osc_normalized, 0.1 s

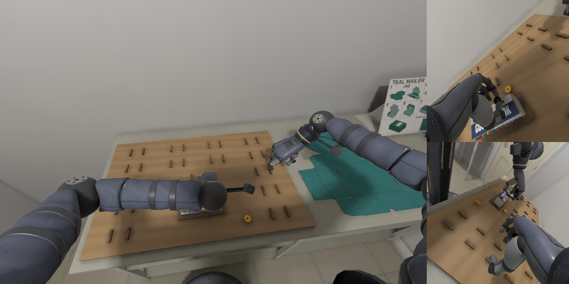R 479 -321 985, 0 0 -100, -17 99 0, 37, tips 15 11 113, 15 83 114, 6 43 74, -10 40 66, -21 39 59. L 424 -51 954, 0 0 -100, -100 0 0, 6, tips 18 -31 107, 18 -61 108, 7 -44 66, -10 -42 59, -22 -41 53. Base. Camera 129 -11 1550, 67 -9 -73, -13 -99 0

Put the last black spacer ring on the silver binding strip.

[0.000, 0.000, 0.000, 0.000, 0.000, 0.000, 0.22, 0.000, 0.000, 0.000, 0.000, 0.000, 0.000, 0.000, 0.000, 0.000, 0.000, 0.000, 0.000, 0.000, 0.000, 0.000, 0.003, 0.002, -0.018, 0.000, 0.000, 0.000, 1.00, 0.000, 0.000, 0.000, 0.000, 0.000, 0.000, 0.000, 0.000, 0.000, 0.000, 0.000, 0.000, 0.000, 0.000, 0.000, 0.000, 0.000, 0.000]
